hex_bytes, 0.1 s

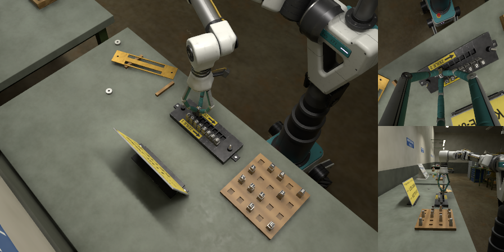R 38 1014 687, 0 100 0, -28 0 -96, 11, tips 0 -13 199, 10 5 199, -10 6 199. Base. Camera 1090, 0 85 52, 100 0 0

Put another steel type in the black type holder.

805808840800800800FFF800800800800800800800800800800800800
